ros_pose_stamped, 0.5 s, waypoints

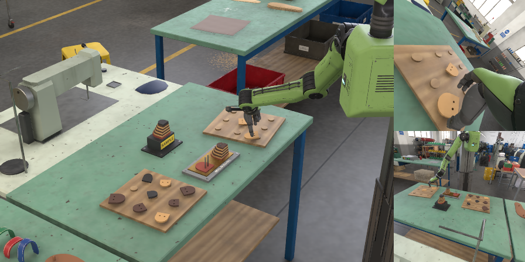R 324 -602 56, -19 -1 -98, -18 -98 4, 73, tips 15 2 124, 24 90 126, 7 90 125, -10 40 66. Base. Camera 605 1570 1283, -2 -87 -49, -100 2 -1
pose: {position: {x: 0.3239, y: -0.6024, z: 0.0561}, orientation: {x: 0.991, y: -0.091, z: -0.094, w: 0.012}}
gripper: {position: 0.0730}
thumb: {thumb_x: 0.0151, thumb_y: 0.0023, thumb_z: 0.1242}
index: {index_x: 0.0238, index_y: 0.0903, index_z: 0.1255}
middle: {middle_x: 0.0068, middle_y: 0.0902, middle_z: 0.1250}
ring: {ring_x: -0.0099, ring_y: 0.0402, ring_z: 0.0661}
base: {forward: 0.0000, left: 0.0000, turn_left: 0.000}

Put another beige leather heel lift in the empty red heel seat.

pose: {position: {x: 0.3227, y: -0.6024, z: 0.0259}, orientation: {x: 0.994, y: -0.084, z: -0.072, w: 0.000}}
gripper: {position: 0.0732}
thumb: {thumb_x: 0.0149, thumb_y: 0.0031, thumb_z: 0.1242}
index: {index_x: 0.0237, index_y: 0.0914, index_z: 0.1255}
middle: {middle_x: 0.0068, middle_y: 0.0904, middle_z: 0.1251}
ring: {ring_x: -0.0099, ring_y: 0.0402, ring_z: 0.0654}
